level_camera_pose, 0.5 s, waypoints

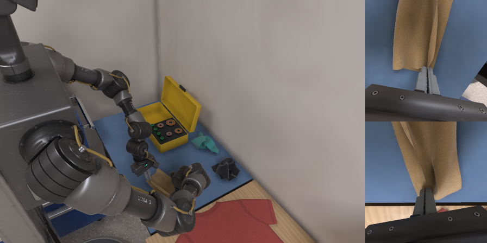R 27 1055 651, 0 100 0, 72 0 69, 2. L -138 1051 806, 18 98 -3, -71 11 -70, 2. Base. Camera 1072, 2 65 76, 100 -3 0
R507764413500600500572500569002 L466763451518598497429511430002 B500500500

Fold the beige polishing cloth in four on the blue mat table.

R507764413500600500572500569000 L466763451517598497429511430002
